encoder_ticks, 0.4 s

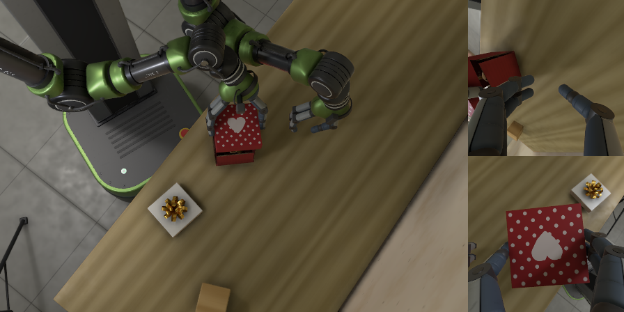R joints -63 16 102 -23 -80 164, 411 189 138, 41 -30 -86, -45 -89 9, 105, tips 0 -61 146, 12 61 147, -12 62 147. L joints 22 10 108 -2 -98 -147, 493 341 92, -10 -40 -91, 59 72 -37, 38, tips 0 29 145, 12 -27 146, -12 -27 146. Torso joints 618. Base. Camera 715 -26 1281, -21 14 -97, 54 84 1
1327,2232,3208,1785,1137,3916,105,0,-61,146,12,61,147,-12,62,147,2294,2160,3277,2024,933,381,38,0,29,145,12,-27,146,-12,-27,146,618,0,0,2048

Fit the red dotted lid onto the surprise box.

1325,2230,3202,1783,1143,3920,90,0,-56,147,12,55,148,-12,57,148,2296,2162,3275,2024,933,383,38,0,29,145,12,-26,146,-12,-26,146,618,0,0,2048
